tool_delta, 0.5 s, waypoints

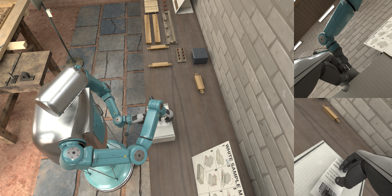R 40 1124 566, -27 96 -3, 95 27 13, 25, tips 15 26 124, 21 66 125, 4 67 125. L -29 1120 558, 89 45 5, -45 89 -3, 0, tips 16 -40 124, 20 -53 125, 4 -53 126. Base. Camera 2058, -5 83 55, 100 6 0

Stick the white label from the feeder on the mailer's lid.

R500500504501500500505t500500500i501508502m501501500 L500500500500500500518t499511500i500492500m500491500 B500500500
